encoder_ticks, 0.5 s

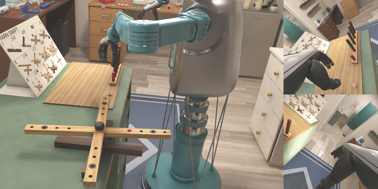R joints 46 124 -49 138 81 -34 37, 349 -419 1016, 0 0 -100, 100 0 0, 96, tips 15 -12 123, 21 106 124, 4 106 125. L joints 104 67 -101 135 64 -55 41, 419 185 970, 0 1 -100, -80 60 0, 45, tips 16 -17 124, 24 -76 126, 7 -77 125. Torso joints 286. Base. Camera 75 1348 1436, 14 -88 -46, -98 -19 8
2568,3460,1489,3622,2966,1662,2469,96,15,-12,123,21,106,124,4,106,125,3234,2805,896,3589,2778,1428,2511,45,16,-17,124,24,-76,126,7,-77,125,286,0,0,2048

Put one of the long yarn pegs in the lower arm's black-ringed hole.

2566,3456,1486,3621,2959,1664,2473,96,15,-12,123,21,106,124,4,106,125,3185,2465,930,3547,2617,1222,2931,45,16,-16,124,24,-77,126,7,-77,125,288,0,0,2048
